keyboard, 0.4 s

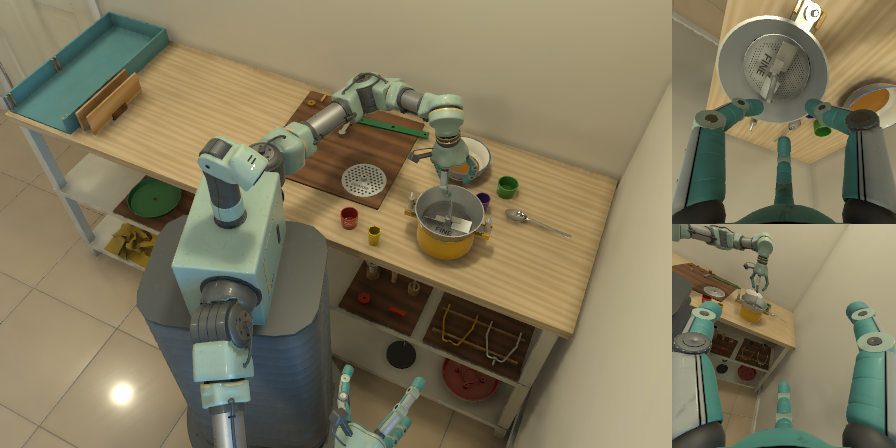R 75 1025 440, 47 10 87, 88 4 -48, 142, tips 0 -82 147, 71 41 147, -71 41 147. L 280 1210 1097, 18 98 -4, -57 14 81, 55, tips 0 36 147, 30 -18 147, -31 -18 146. Base. Camera 1421, -1 78 62, 100 2 0

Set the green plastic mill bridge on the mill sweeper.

L> d6 r43 w59 i8 e5 l25
